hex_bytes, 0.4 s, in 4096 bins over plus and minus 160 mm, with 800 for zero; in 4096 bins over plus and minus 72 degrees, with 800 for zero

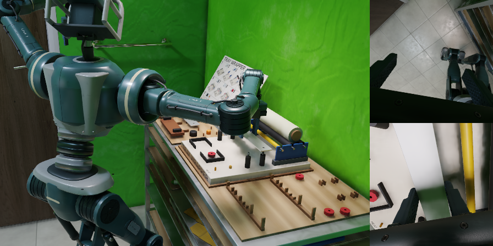R 243 532 1234, 0 100 0, 95 0 32, 43. L -498 312 1720, 0 100 0, 86 0 -52, 110. Base. Camera 640, 1 37 93, 100 -3 0

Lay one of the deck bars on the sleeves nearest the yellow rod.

80880986D8008007F2B46800800800800800800000800800800
